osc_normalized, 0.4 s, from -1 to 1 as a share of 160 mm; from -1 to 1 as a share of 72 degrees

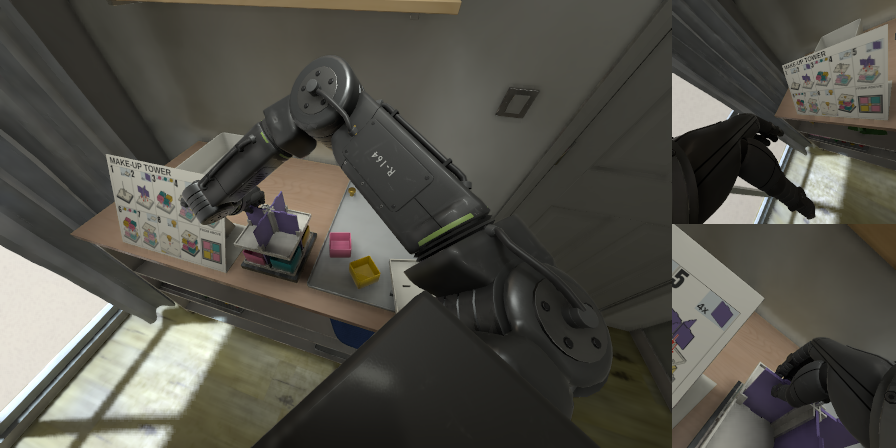R 613 -135 199, 20 -11 -97, 58 -79 21, 1, tips 13 32 104, 20 46 106, 5 45 106, -9 36 47, -18 35 43. L 504 265 367, 0 0 -100, -100 0 0, 81, tips 13 10 103, 18 -89 104, 3 -90 105, -11 -90 102, -24 -88 86. Base. Head -38 49. Camera 116 -46 646, 52 -40 -75, -61 -79 0

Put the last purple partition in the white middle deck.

[0.005, -0.001, 0.055, 0.000, 0.000, 0.000, 0.67, 0.000, -0.061, 0.003, 0.002, 0.066, 0.001, 0.000, 0.060, 0.003, 0.002, -0.009, 0.015, -0.002, 0.000, 0.013, 0.000, 0.000, 0.000, 0.000, 0.000, 0.000, -1.00, 0.000, 0.000, 0.000, 0.000, 0.000, 0.000, 0.000, 0.000, 0.000, 0.000, 0.000, 0.000, 0.000, 0.000, 0.000, 0.000, 0.000, 0.000, 0.000, 0.000]
